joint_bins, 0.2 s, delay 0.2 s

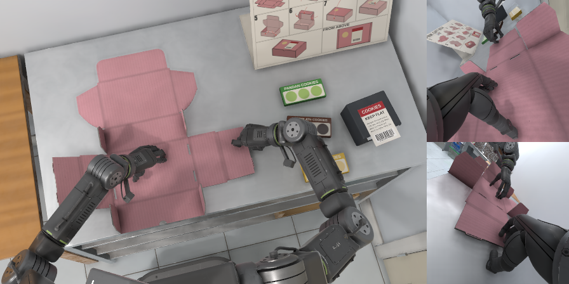R joints 12 44 -23 77 96 -61 -81, 460 -274 3, 7 19 -98, 34 92 21, 18, tips 14 18 91, 14 61 92, 5 37 62, -8 34 56, -18 33 50. L joints 28 23 -53 92 48 -55 -21, 458 8 14, 0 -1 -100, -41 91 -1, 81, tips 13 10 103, 18 -89 104, 4 -90 105, -10 -90 102, -24 -88 86. Torso joints 798. Base. Camera 83 -88 1402, 28 -7 -96, -23 -97 0

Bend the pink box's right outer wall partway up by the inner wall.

129 128 128 127 128 128 128 60 128 128 128 128 128 128 128 128 128 128 128 128 128 128 128 128 127 128 124 128 130 126 255 128 128 128 128 128 128 128 128 128 128 128 128 128 128 128 128 128 128 128
